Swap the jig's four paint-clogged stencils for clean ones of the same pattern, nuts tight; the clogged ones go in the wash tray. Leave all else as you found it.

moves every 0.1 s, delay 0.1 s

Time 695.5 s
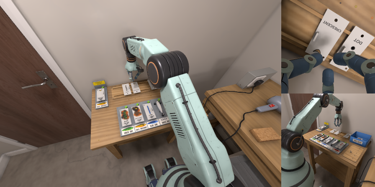C549 R484628397501600500403501474019t500482647i515509646m485509646e519551319 E484550

R487526496500500501500
R497522499
R500515500
hold
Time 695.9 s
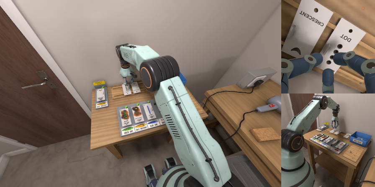C549 R476638395500600500404500473019t500482647i515509646m485509646e515555320 E484550

hold
R500500501
hold
R500501500
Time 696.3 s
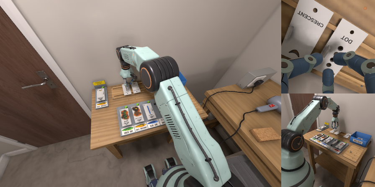C549 R476640395500600500404500473019t500482647i515509646m485509646e515556320 E484550

R500505499
R501511499
R501515500
R500515500
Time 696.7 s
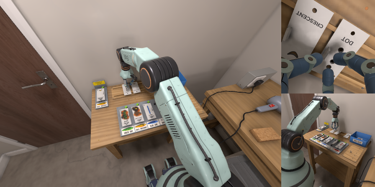C549 R476642395500600500404500473019t500482647i515509646m485509646e515556321 E484550

R500513500
R500509500
hold
hold
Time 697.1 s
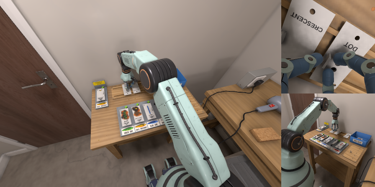C549 R476648395500600500404500473019t500482647i515509646m485509646e514559322 E484550

R500500500
hold
Rt500505500i496498500m504498500
hold
Rt500505500i496498500
Rt500505500i496498500m504498500
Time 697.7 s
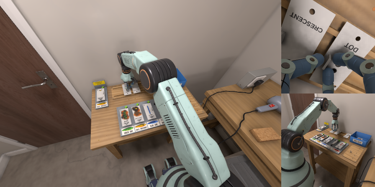C549 R476648395500600500404500473013t500486647i513507647m487507646e514559322 E484550

Rt500505500i496498500m504498500
Rt500501500i496498500m504498500
Rt500503498i497498498m503498498
Rt500508495i491494494m508494494
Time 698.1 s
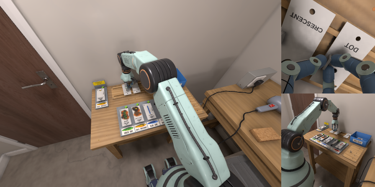C549 R476648395500600500404500473007t500489647i510506647m491506647e514559322 E484550

Rt500513493i487491491m512491491
Rt500513493i487491491m512491491
Rt500513493i489491492
R500498500m510491493
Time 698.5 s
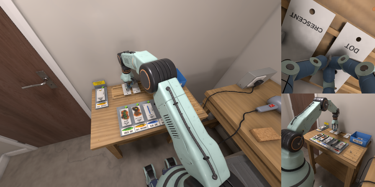C549 R476648395500600500404500473001t500490646i506505645m494505645e514559322 E484550

R500495500i490491493
R500491500i491491493
R500489500i488492492m512492492
R500489500
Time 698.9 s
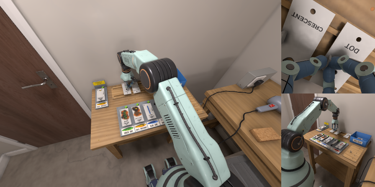C549 R476646395500600500404500473001t500490646i506505645m494505644e514558321 E484550

R500489500499500500500
R500491500
R500494500
R500497500
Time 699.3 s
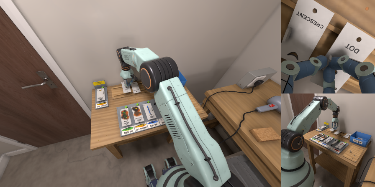C549 R476641395500600500404500473001t500490646i506505645m494505644e515557321 E484550

hold
hold
R501492499
R504484497
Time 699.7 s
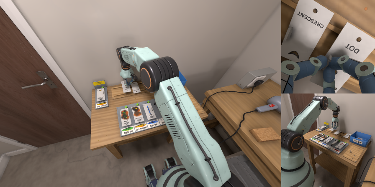C549 R476640395500600500404500473001t500490646i506505645m494505644e515556321 E484550

R516484488
R529489478
R540493470
R546497466500500499500
